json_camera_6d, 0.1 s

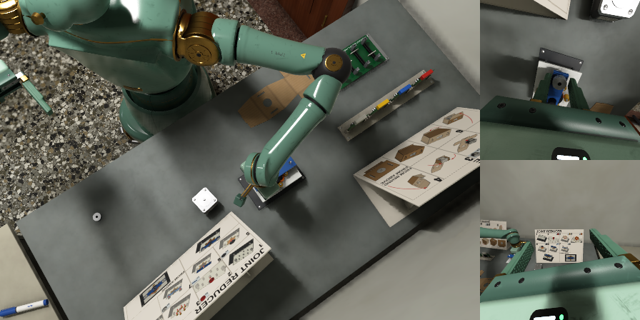R -417 -63 754, 66 75 -2, -70 61 -36, 110. L 52 68 1155, 0 22 98, -61 -77 17, 34. Base. Camera 1241, 0 -22 -98
{"right": {"position": [-0.417, -0.063, 0.754], "rotation": [0.258, -0.255, -0.932, -0.705, 0.610, -0.363], "gripper": 0.110}, "left": {"position": [0.052, 0.068, 1.155], "rotation": [-0.790, 0.598, -0.138, -0.614, -0.771, 0.170], "gripper": 0.034}, "base": [0.000, 0.000, 0.000]}

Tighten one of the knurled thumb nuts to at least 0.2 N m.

{"right": {"position": [-0.417, -0.063, 0.754], "rotation": [0.258, -0.256, -0.932, -0.705, 0.610, -0.363], "gripper": 0.110}, "left": {"position": [0.052, 0.067, 1.155], "rotation": [-0.425, 0.882, -0.203, -0.905, -0.416, 0.089], "gripper": 0.034}, "base": [0.000, 0.000, 0.000]}
